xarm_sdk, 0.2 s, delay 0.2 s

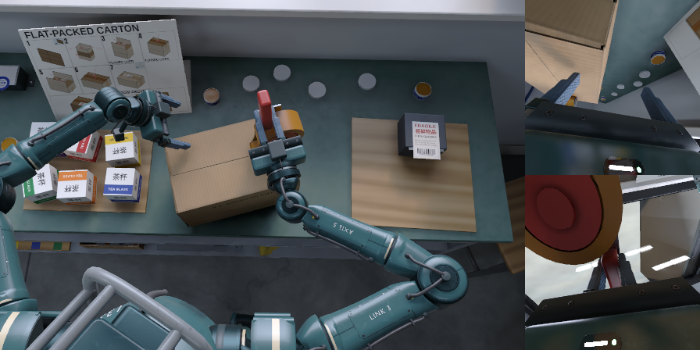R 531 -192 411, 96 28 3, -28 96 -5, 22. L 584 24 233, 15 -54 -83, 96 28 0, 110. Base. Camera 124 -194 1265, 30 0 -95, 2 -100 0
right.set_servo_cartesian([530.5, -192.5, 410.5, -57.8, 86.4, -41.3])
right.set_gripper_position(169)
left.set_servo_cartesian([584.1, 24.1, 233.3, -179.7, 34.1, 106.2])
left.set_gripper_position(850)
base.move(0.0, 0.0, 0.0)

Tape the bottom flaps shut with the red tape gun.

right.set_servo_cartesian([526.8, -176.9, 407.7, -70.2, 85.3, -53.7])
right.set_gripper_position(9)
left.set_servo_cartesian([585.6, 24.0, 218.3, -179.9, 34.2, 106.2])
base.move(0.0, 0.1, 0.0)
